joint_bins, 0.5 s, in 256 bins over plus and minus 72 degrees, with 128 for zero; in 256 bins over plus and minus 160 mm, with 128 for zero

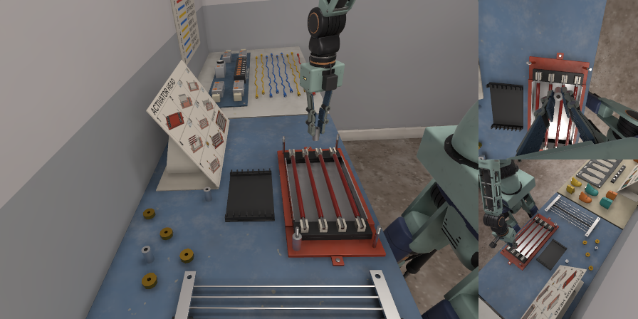R joints 23 26 -29 125 23 34 1, 288 -290 139, 1 0 -100, -94 -35 -1, 18. Torso joints 402. Base. Camera 451 459 564, 8 -82 -57, -100 -4 -8

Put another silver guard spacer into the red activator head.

148 131 125 127 131 128 113 18 128 128 128 128
